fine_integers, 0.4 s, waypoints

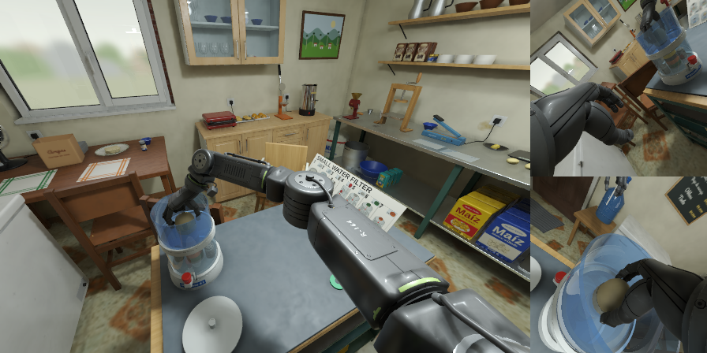R 630 -9 237, 0 1 -100, 9 100 1, 61, tips 13 3 104, 20 76 106, 5 76 105, -8 33 55, -18 33 50. L 459 349 261, 28 -12 -95, -87 39 -31, 40, tips 12 -13 104, 20 -66 105, 5 -65 105, -9 -33 56, -18 -32 50. Base. Head -26 32. Camera 134 -37 668, 76 -37 -53, -44 -90 0
63041,-909,23738,1361,31359,131,6071,1278,258,10442,2031,7602,10559,538,7576,10539,-794,3334,5537,-1785,3268,5002,45944,34900,26100,-15940,24736,-3891,3998,1245,-1293,10423,2009,-6576,10511,547,-6526,10500,-861,-3331,5560,-1806,-3249,5011,0,0,0,-4521,5592

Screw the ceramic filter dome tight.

63141,-845,23729,1827,31398,-66,5014,1284,882,10443,2031,7202,10559,536,6981,10543,-795,3336,5542,-1734,3235,4925,46010,34929,26057,-15934,24739,-3878,4008,1252,-1295,10424,2005,-6582,10518,544,-6561,10494,-867,-3329,5549,-1780,-3246,5021,1,-9,3,-4506,5594
